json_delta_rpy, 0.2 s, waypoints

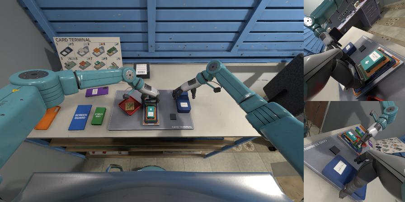R 524 -191 72, 0 1 -100, -1 100 1, 96, tips 15 -12 123, 21 102 125, 4 103 125. L 485 6 74, 0 -1 -100, -1 100 -1, 36, tips 15 -11 124, 15 -78 125, 6 -44 63. Base. Head 0 54. Camera 120 0 598, 58 0 -81, 0 -100 0

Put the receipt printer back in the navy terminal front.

{"right": {"grip": 0.95, "thumb": {"thumb_x": 0.0, "thumb_y": 4.9, "thumb_z": 2.0}, "index": {"index_x": 0.1, "index_y": -1.4, "index_z": 0.2}, "middle": {"middle_x": 0.0, "middle_y": -3.5, "middle_z": 0.3}}, "left": {"position": {"x": 0.0, "y": -1.2, "z": -2.5}, "grip": 0.21, "thumb": {"thumb_x": 1.3, "thumb_y": -14.0, "thumb_z": -1.4}, "index": {"index_x": 1.2, "index_y": 13.3, "index_z": -1.9}, "middle": {"middle_x": 0.0, "middle_y": -0.1, "middle_z": 0.0}}, "base": {"forward": -0.1, "left": 0.0, "turn_left": 0.0}}
